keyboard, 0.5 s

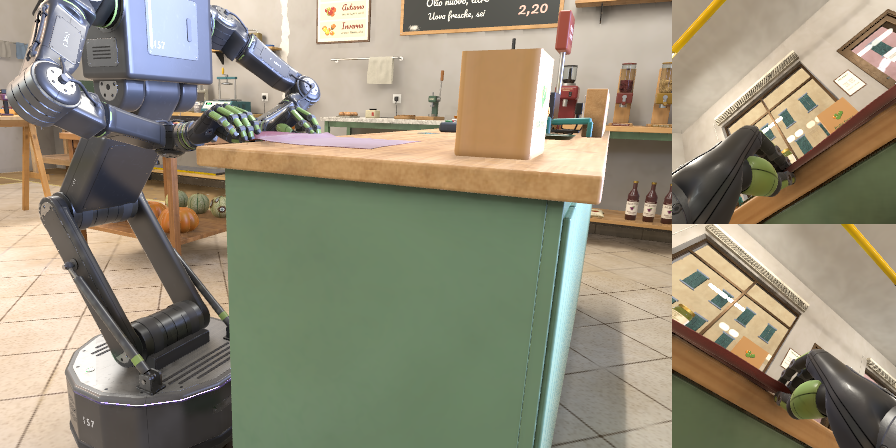R -175 62 1031, 80 41 -44, 34 -91 -22, 0, tips 16 45 124, 21 65 124, 3 53 127, -13 52 122, -28 54 110. L -59 62 1259, 79 41 -44, -36 91 20, 0, tips 15 -38 126, 21 -50 126, 4 -51 126, -12 -47 122, -28 -49 109. Camera 948, 1 23 97, 100 -2 0

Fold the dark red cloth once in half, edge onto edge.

R> a2 r7 w1 i1 j2 thumb 0 2 0 L> a1 r8 i1 j1
